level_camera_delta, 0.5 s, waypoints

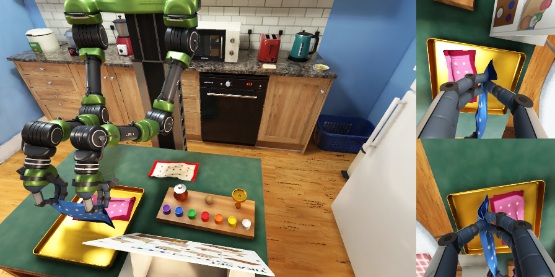R -509 589 397, -1 100 -6, 21 6 98, 0, tips 0 -4 141, 12 6 144, -12 6 145. L -351 589 375, -1 100 -6, -9 -6 -99, 0, tips 0 4 141, 12 -6 144, -12 -7 144. Base. Camera 1534, 0 63 78, 100 0 0

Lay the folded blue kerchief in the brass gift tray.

R489531422491500500500t500517491i500485493m500485493 L489530421491500501500t500483490i500516492m500514493 B500500500
